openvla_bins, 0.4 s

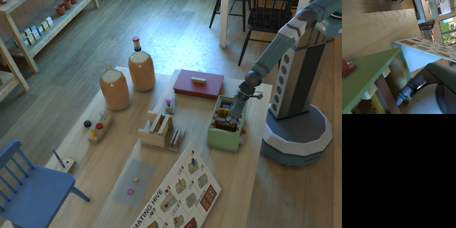R 275 32 1481, -37 49 79, -32 72 -61, 11, tips 16 29 124, 16 65 125, 7 46 63. Base. Camera 2065, -8 -67 -74

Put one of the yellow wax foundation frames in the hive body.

127 119 118 128 128 128 41 127 125 128 127 130 128 128 127 134 128 128 128
